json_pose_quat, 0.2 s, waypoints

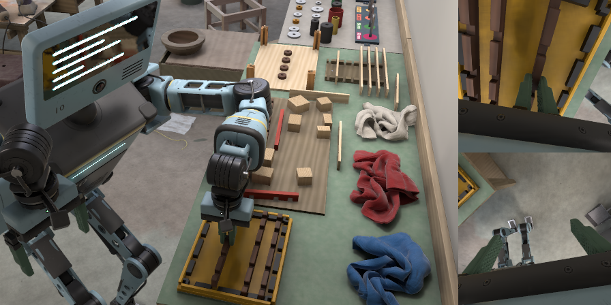R 414 -278 272, 0 0 -100, 0 -100 0, 110. L 532 65 60, 0 0 -100, -92 -38 0, 10. Base. Camera 999 -546 930, -47 62 -62, 80 60 -1
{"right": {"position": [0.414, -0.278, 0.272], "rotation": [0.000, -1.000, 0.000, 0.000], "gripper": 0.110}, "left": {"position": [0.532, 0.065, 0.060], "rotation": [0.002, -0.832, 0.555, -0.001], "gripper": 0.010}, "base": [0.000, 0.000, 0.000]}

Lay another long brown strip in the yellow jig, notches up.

{"left": {"position": [0.532, 0.065, 0.053], "gripper": 0.000}}
